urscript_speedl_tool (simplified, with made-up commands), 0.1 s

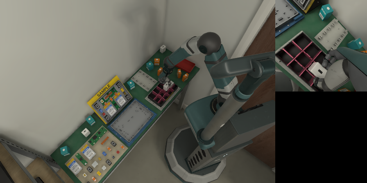R 157 1229 730, 43 83 -35, -64 55 54, 21, tips 14 33 122, 23 66 96, 5 72 102. Base. Camera 2134, -4 87 49, 100 5 0

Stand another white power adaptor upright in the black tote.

speedl(in_tool([-0.010, 0.024, 0.042, 0.00, 0.00, 0.00]), a=5)
rq_move(238)
set_thumb([0.000, 0.000, 0.000])
set_index([0.000, 0.000, 0.000])
set_middle([0.000, 0.000, 0.000])
set_base([0.000, 0.000, 0.00])
